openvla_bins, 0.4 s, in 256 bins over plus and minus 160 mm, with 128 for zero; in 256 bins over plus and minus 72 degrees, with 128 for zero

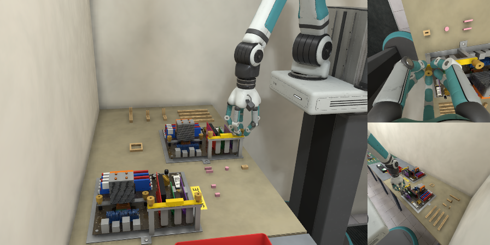R 195 25 1076, -1 93 38, -58 -32 75, 23, tips 0 -20 146, 18 -7 147, 12 16 146, -11 15 146, -18 -6 147. Base. Camera 1332, 1 -93 -38

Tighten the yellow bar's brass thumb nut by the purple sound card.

128 128 128 129 52 97 37 128 128 128 128 128 128 128 128 128 128 128 128 128 128 128 128 128 128
